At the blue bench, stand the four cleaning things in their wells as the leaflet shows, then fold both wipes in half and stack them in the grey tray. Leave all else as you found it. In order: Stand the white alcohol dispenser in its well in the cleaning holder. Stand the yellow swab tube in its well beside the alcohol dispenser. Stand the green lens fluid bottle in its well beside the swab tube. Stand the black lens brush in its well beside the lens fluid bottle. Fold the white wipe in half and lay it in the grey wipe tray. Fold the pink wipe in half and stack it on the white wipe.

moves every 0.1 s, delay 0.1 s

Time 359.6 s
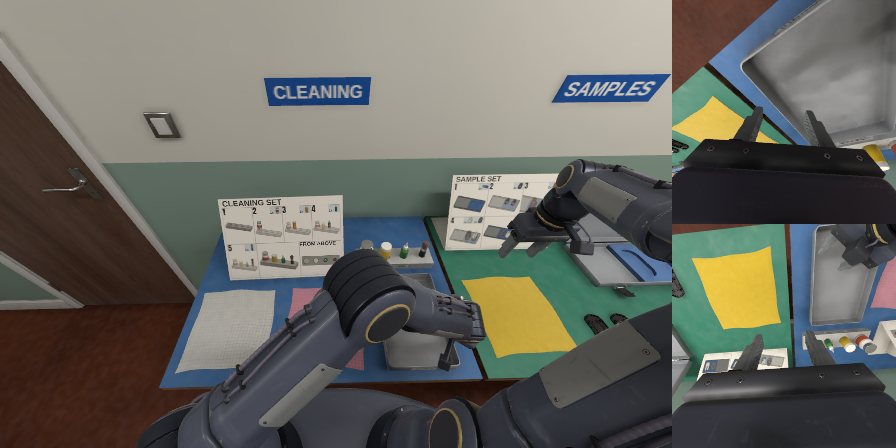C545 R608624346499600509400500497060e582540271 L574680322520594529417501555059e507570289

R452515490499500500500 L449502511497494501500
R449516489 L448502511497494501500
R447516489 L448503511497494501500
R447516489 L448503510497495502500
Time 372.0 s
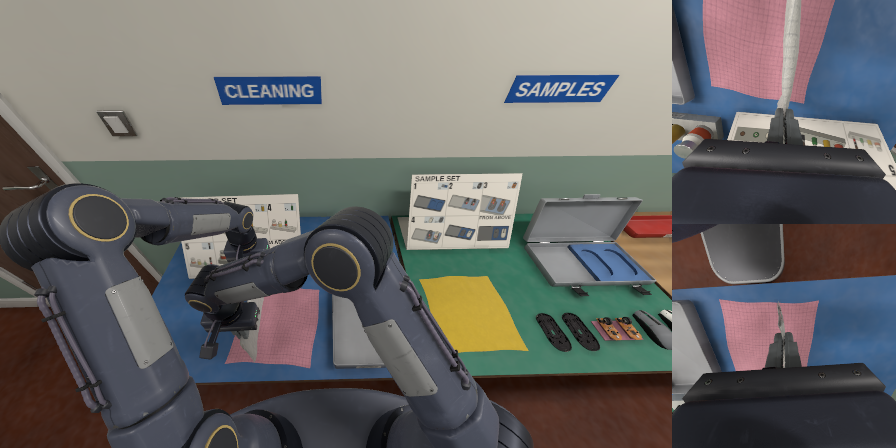C545 R441664312500600500400500494003e504561299 L437664359500600500400500493002e420555302

hold
hold
hold
hold
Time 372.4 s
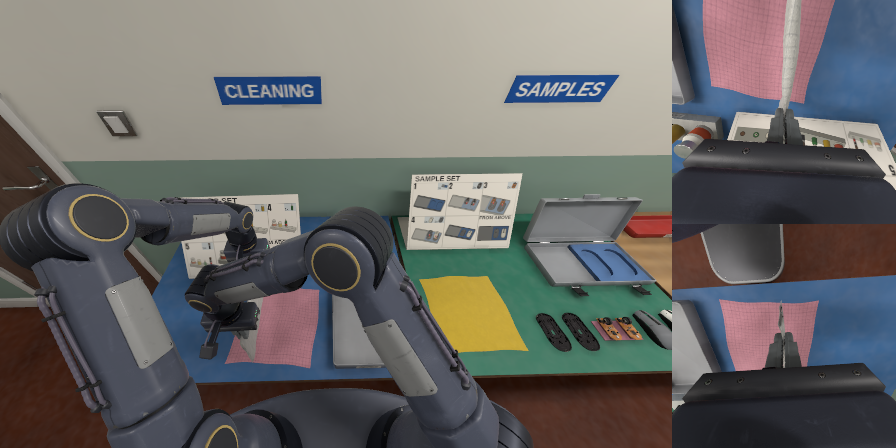C545 R441664312500600500400500494003e504561299 L437664359500600500400500493002e420555302

hold
hold
R513499500 L512499500
R526499501 L526499502
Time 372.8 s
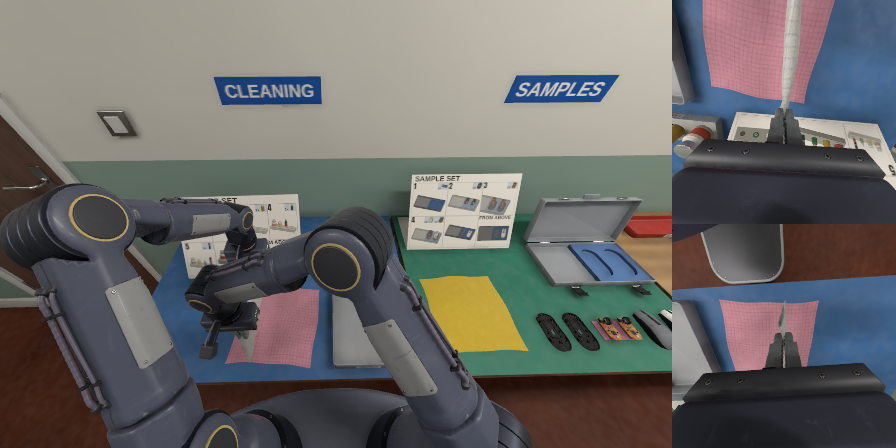C545 R441664312500600500400500494003e504561299 L437664359500600500400500493002e420555302

R539499503 L540499503
R548499505 L548499504
R552499505 L552499505
R553499504 L553499505
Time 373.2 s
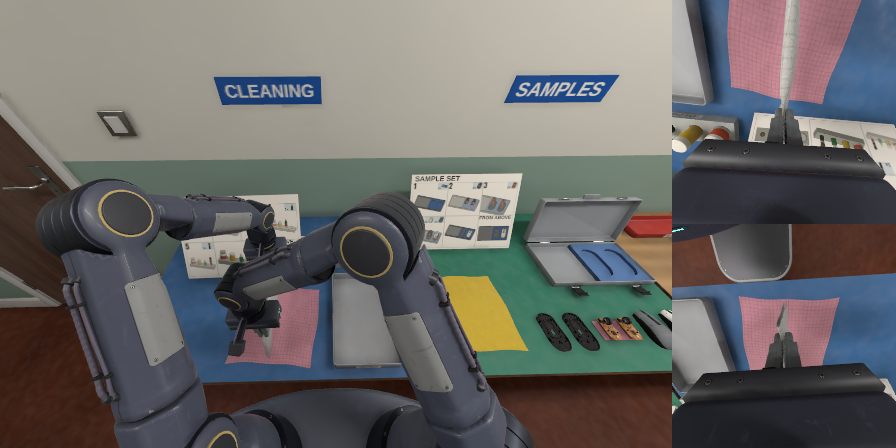C545 R456664313500600500400500494003e515555300 L453664361500600500400500493002e428556306

R553499504 L553499505
R552499504 L553499504
R554500505 L554499505
R551500504e538492500 L551499505
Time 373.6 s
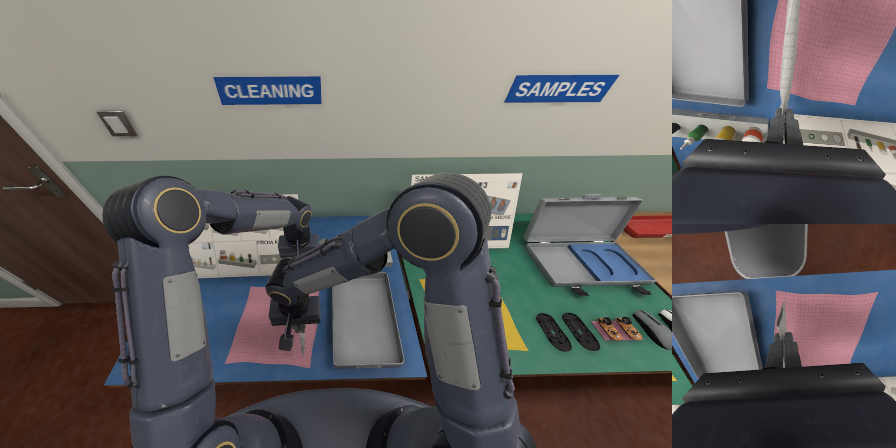C545 R479664316500600500400500494003e530548300 L476664364500600500400500493002e441558312

R546502503e534495500 L546501503
R538505502500500500500e524497499 L538504502
R529510501 L529510501
R522515501 L523516501
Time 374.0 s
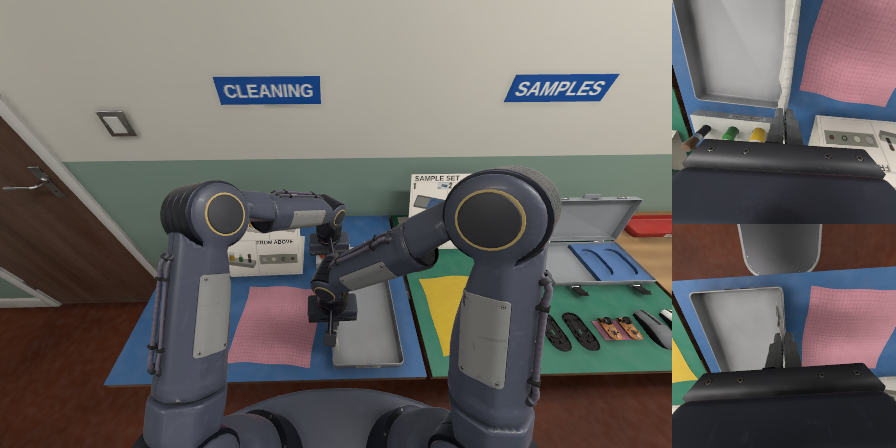C545 R499665318500600500400500494003e544545299 L496665366500600500400500493002e453563316

R512520500 L512520500
R506523500 L505523500
R509523499 L508523500
R515521499 L515521500501500500500
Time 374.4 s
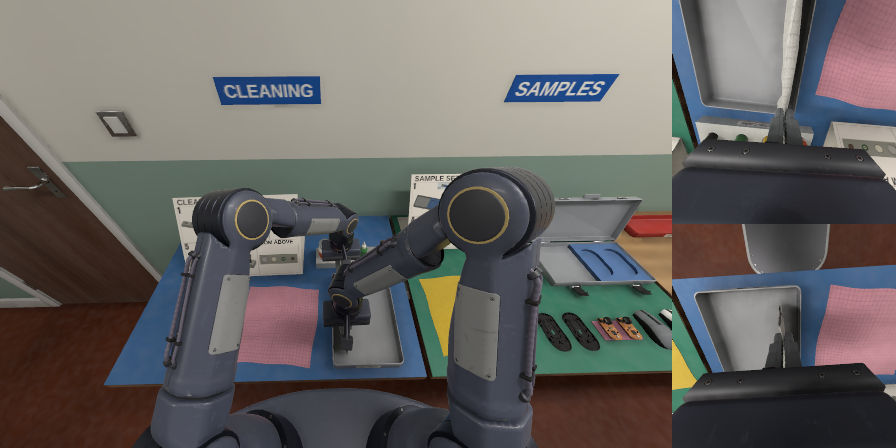C545 R506674318500600500400500494003e543548303 L503674366500600500400500494002e460569320

R521519500 L522519499e516518508
R524517501 L524516500
R524517501 L524516501
R523517500 L523517501
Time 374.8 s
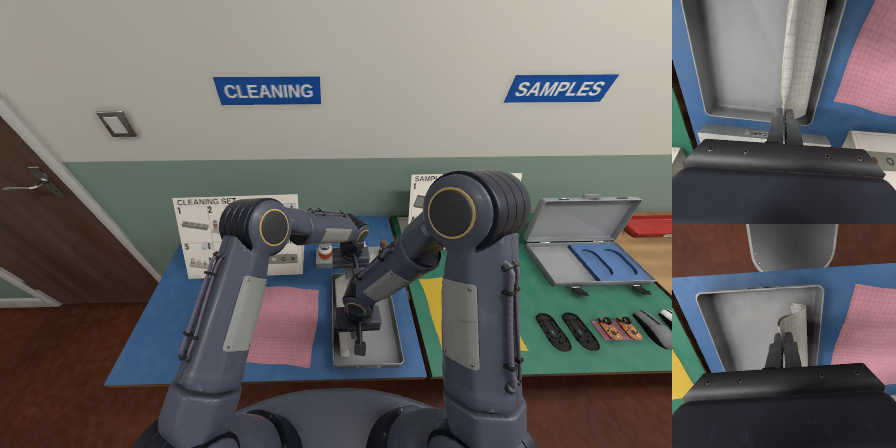C545 R514683319500600500400500494003e541552308 L511683367500600500400500494002e467577323

R522517500 L522517500
R521516500 L520517500
R520517500 L519518500
R517517500 L517517500
